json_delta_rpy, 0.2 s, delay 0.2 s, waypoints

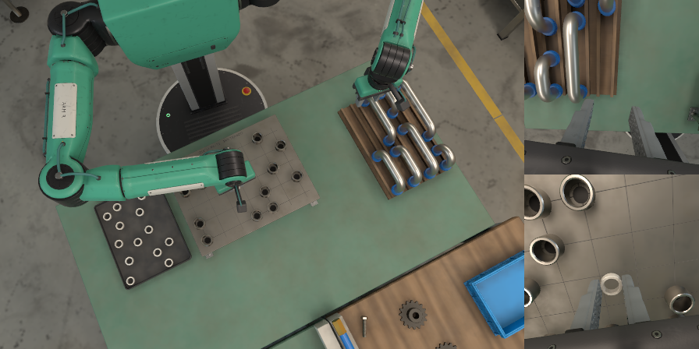R 531 12 977, -1 -2 -100, 14 -99 1, 24. L 435 442 1077, 0 0 -100, 0 -100 0, 42. Base. Camera 784 20 2081, -23 7 -97, 32 95 -1

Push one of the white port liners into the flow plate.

{"right": {"position": {"x": 10.9, "y": 102.3, "z": 0.0}, "rotation": {"roll": 0.3, "pitch": 0.1, "yaw": 0.0}, "grip": 0.17}, "left": {"position": {"x": -0.6, "y": -0.6, "z": 0.7}, "rotation": {"roll": 0.0, "pitch": -0.1, "yaw": 0.0}}, "base": {"forward": -0.3, "left": -0.6, "turn_left": 0.0}}
